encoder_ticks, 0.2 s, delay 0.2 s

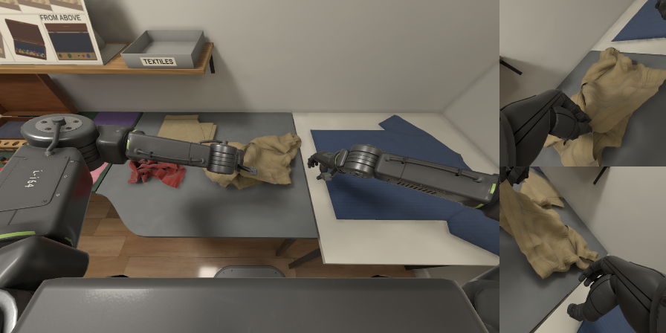R joints 71 71 -94 124 42 -48 53, 465 -238 132, 0 0 -100, 96 29 0, 40, tips 13 13 104, 18 66 105, 4 66 106, -10 66 102, -23 68 92. L joints 85 31 -107 118 37 -72 91, 472 39 138, 0 0 -100, -99 17 0, 0, tips 13 -34 105, 19 -42 106, 7 -44 105, -11 -39 103, -23 -39 92. Torso joints 715. Base. Head 0 54. Camera 127 -1 635, 58 0 -81, 0 -100 0
2853,2856,981,3454,2530,1497,2647,40,13,13,104,18,66,105,4,66,106,-10,66,102,-23,68,92,3010,2405,827,3392,2470,1232,3088,0,13,-34,105,19,-42,106,7,-44,105,-11,-39,103,-23,-39,92,715,0,0,2048,2048,2666

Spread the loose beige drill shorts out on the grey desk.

2855,2857,982,3455,2532,1495,2646,40,13,13,104,18,67,104,3,66,106,-11,65,103,-23,68,92,3046,2427,833,3430,2504,1231,3067,0,18,-70,83,15,-22,95,4,-34,100,-11,-38,103,-23,-40,92,714,0,0,2048,2048,2665
